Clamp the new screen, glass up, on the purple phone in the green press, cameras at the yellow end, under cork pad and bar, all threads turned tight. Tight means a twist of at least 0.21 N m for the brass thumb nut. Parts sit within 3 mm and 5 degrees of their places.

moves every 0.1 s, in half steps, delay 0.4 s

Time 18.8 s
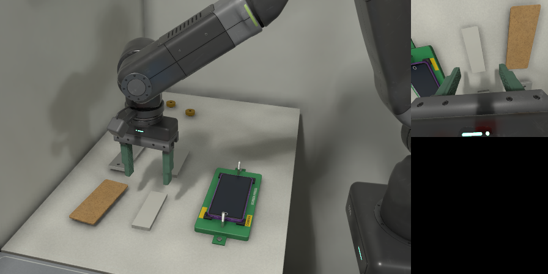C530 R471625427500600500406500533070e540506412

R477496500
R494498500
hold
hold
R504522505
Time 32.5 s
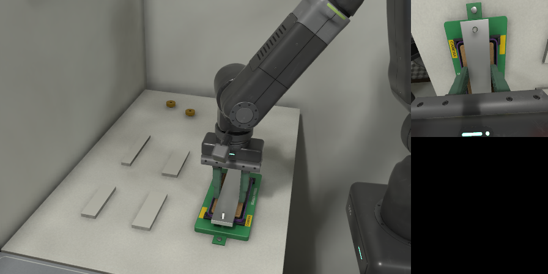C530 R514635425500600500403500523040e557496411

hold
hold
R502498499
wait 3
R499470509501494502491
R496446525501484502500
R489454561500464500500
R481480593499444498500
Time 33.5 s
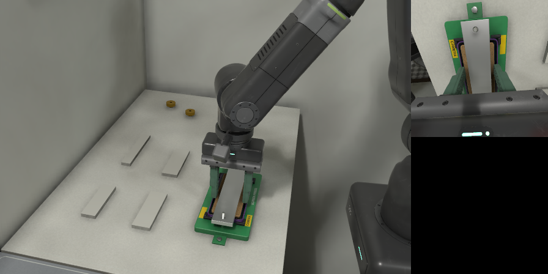C530 R514635425500600500403500523052e558496411

R476496608500432500500
R474500610500430500500
R476500610500430500500
R476500610500430500500
R476500610503430501500
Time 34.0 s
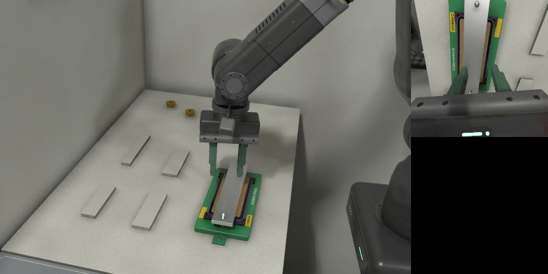C530 R512626437500600500400500498043e562493417

R476500610503430501500
R478500609502430499500
R476500610502430499500
R476500608500430500500
R478500607501432502500
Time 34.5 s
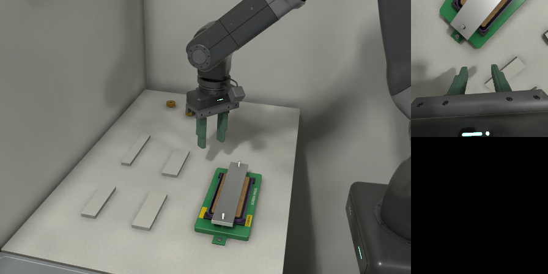C530 R505627467500600499422499437043e555499432

R478500607501432502500
R478500607503430501500
R476500608502430499500
R478500601502434499500
R482500578501448502500
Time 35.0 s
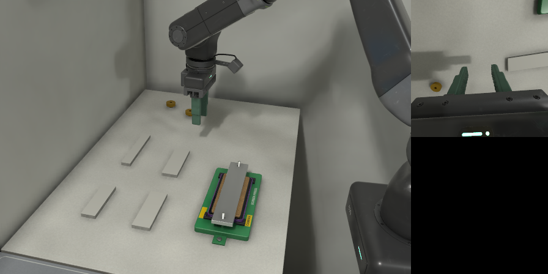C530 R498627497500600499476499403043e548508448

R490498552501464502500
R496498527503482501500
R498498507502494499500
hold
R501498497
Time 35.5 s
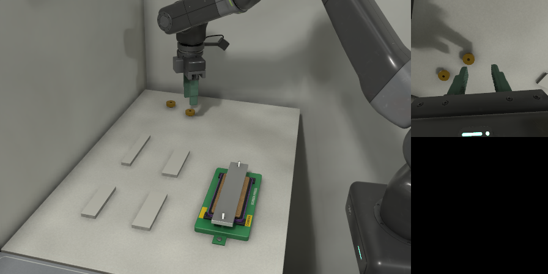C530 R492628524500600499535499406043e542520464

hold
hold
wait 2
R501498496
hold
hold
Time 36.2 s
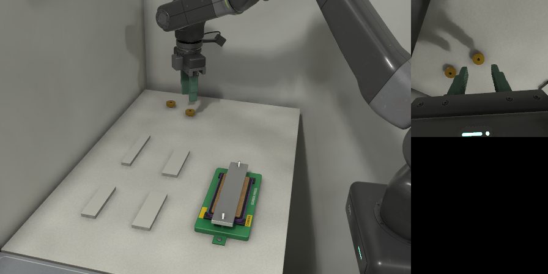C530 R491627528501600500542500409043e542523466

hold
R504520501501506502500
R507540502501510502500
R508548504500510500500
R503542503500508500500
R503536501
R502526499
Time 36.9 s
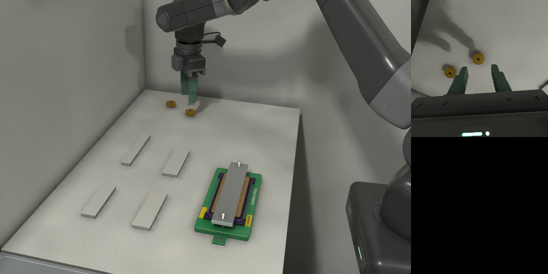C530 R491629528500600500541500409043e541523466

R503512497
R503504497
hold
hold
R502496499500500500468
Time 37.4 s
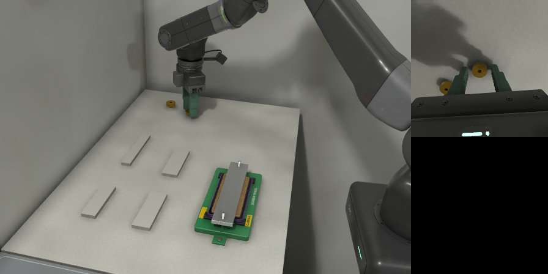C530 R492640529500600500536500407043e539528469

hold
R501498497
hold
hold
hold
hold
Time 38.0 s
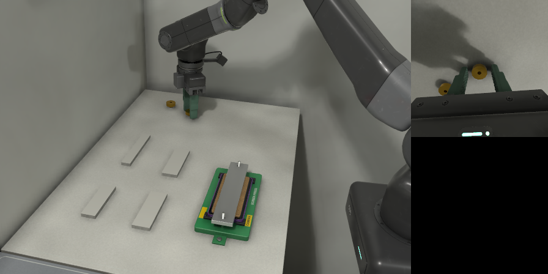C530 R492641529500600500536500407043e539528469

hold
R501466497
R502434493500496500500
R511420471500476500500
R523430443500454500500
R533454417500432500500
R538482400500416500500
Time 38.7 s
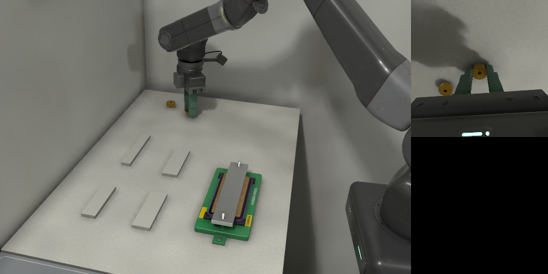C530 R492639529500600500536500407025e539527469

R539498393500412500500
R539498393500410500500
R539498393500410500500
R542498395500410500500
R542498395499410498500
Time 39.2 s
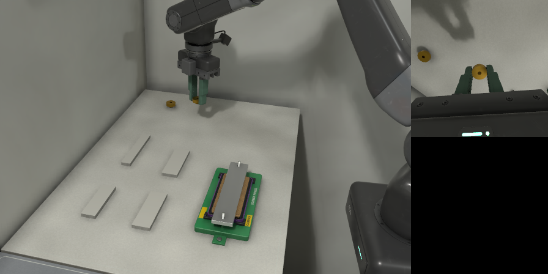C530 R498625513500600500575500434025e548512456

R539498393499410498500
R539498393498410501500
R540498395498410501500
R540498400500414500500
R536500407499422498500
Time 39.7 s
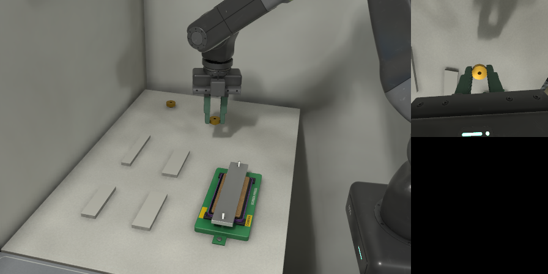C530 R509625484500600501599500513025e556500440

R526510434497446499500
R514522466498470501500
R506518487498488501500
R503506497500496500500
R502500499
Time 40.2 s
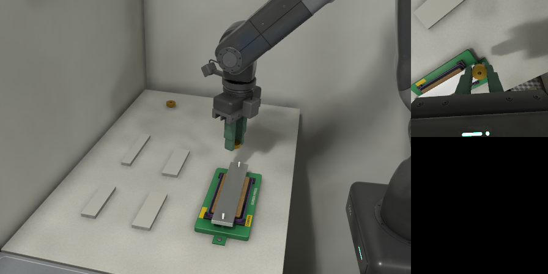C530 R519625457500600501559499581025e566493425

hold
hold
hold
hold
hold
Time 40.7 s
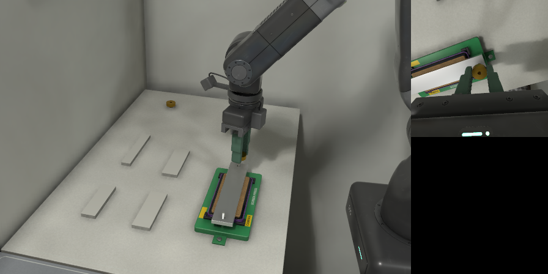C530 R521628452500600500547500588025e565493424

R501500502
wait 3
R500504500
R500512500
R502516499
R502514499
R502508499
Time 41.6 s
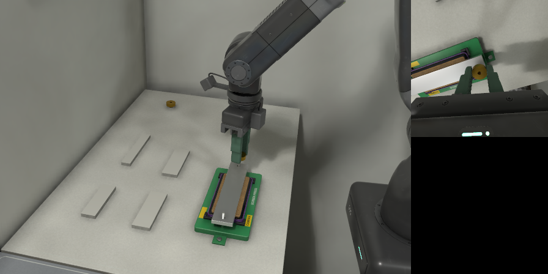C530 R520628452500600500547500588025e564493424

hold
hold
R500502500500550500500
R500502500500600500500
R500502500500618500500
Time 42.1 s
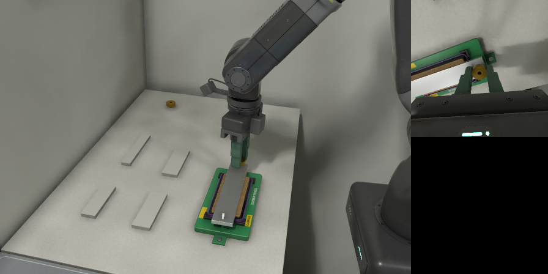C530 R520631452500600500547500588025e561494425

R500502500500620500500
R500502500500620500500
R502502499500620500500
R502502499500622500500
R502502499500622500500
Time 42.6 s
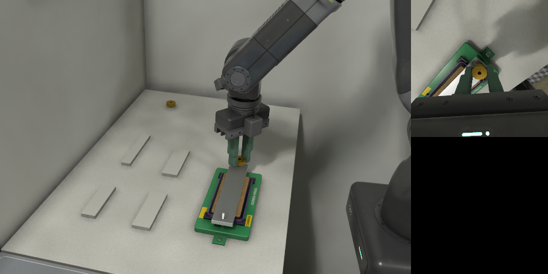C530 R521631452500600500588500548025e561495425

R502502499500620500500
R502502499500620500500
R500500500500622500500
R500500500500622500500
R500500500500620500500
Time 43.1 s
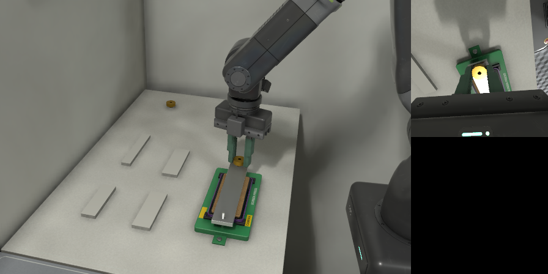C530 R521631452500600500582500443025e562494425

R500500500500620500500
R500500500500620500500
R500500500500620500500
R500500500500620500500
R500500500500620500500
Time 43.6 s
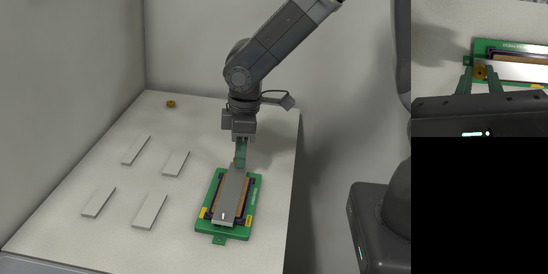C530 R521631452500600500484500401025e562494425

R500500500500620500500
R500500500500620500500
R500500500500620500500
R500500500500620500500
R500500500500618500500
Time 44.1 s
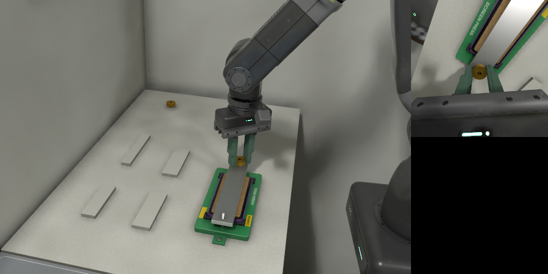C530 R521632452500600500404500471025e562494425

R500500500500618500500
R500500500500620500500
R500500500500614500510
R500500500500576500500
R500500500500534500500
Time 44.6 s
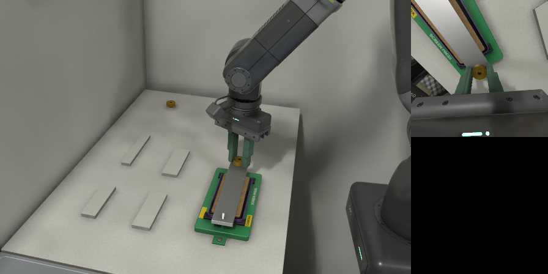C530 R520632452500600500431500573025e561494425

R500500500500512500500
hold
hold
hold
hold
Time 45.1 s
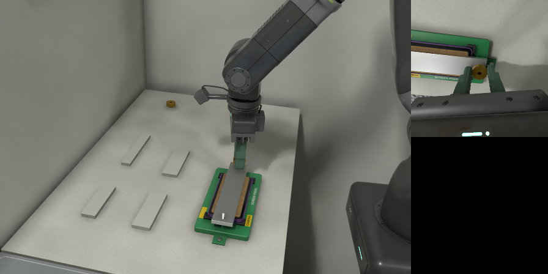C530 R520632452500600500504500600035e561495425

R502500499500450500500
R502500499500400500500
R502498499500382500500
R502498499500380500500
R502498499500380500500
R502500499500380500500
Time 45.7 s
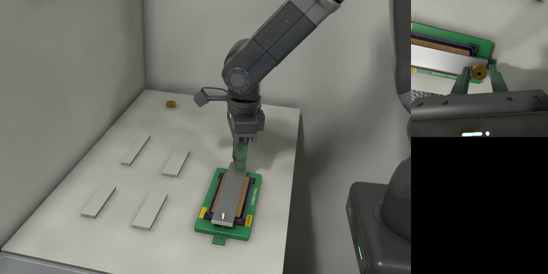C530 R520632452500600500481500598035e561495425

R502500499500380500500
R502500499500380500500
R502498499500380500500
R502498499499380498500
R500500500499380498500
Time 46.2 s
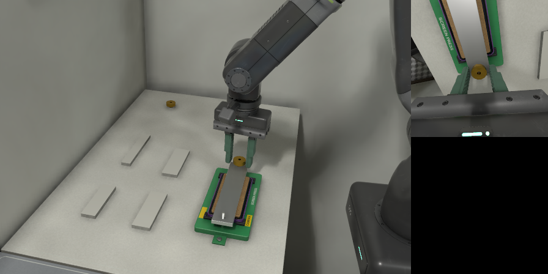C530 R520632452500600500403500526035e561495425

R500500500500380500500
R502498499500382500500
R504498499500382500500
R502498499500380500500
R502498499500380500500
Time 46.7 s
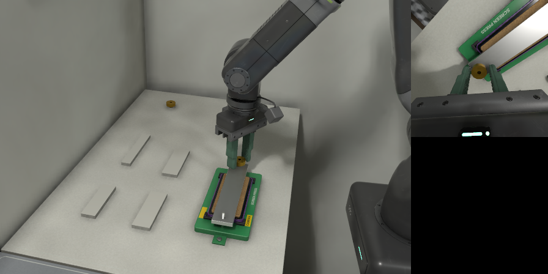C530 R520632452500600500435500424035e561495425

R502500499500380500500
R502500499500380500500
R502500499500380500500
R502498499500380500500
R502498499500380500500
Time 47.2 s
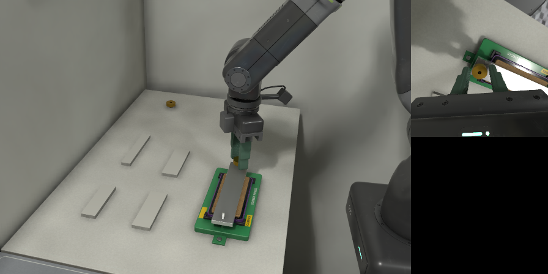C530 R521632452500600500539500408035e561494425

R500498500500380500500
R500500500500380500500
R502500499500380500500
R502500499500380500500
R502498499500388500475
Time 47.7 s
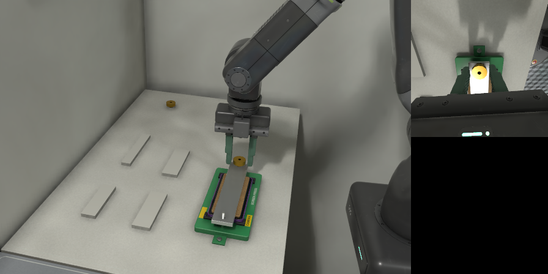C530 R521632452500600500600500496035e561494425

R502498499500424500500
R502498499500472500500
R500500500500538500500
R500500500500592500500
R500500500501616502500
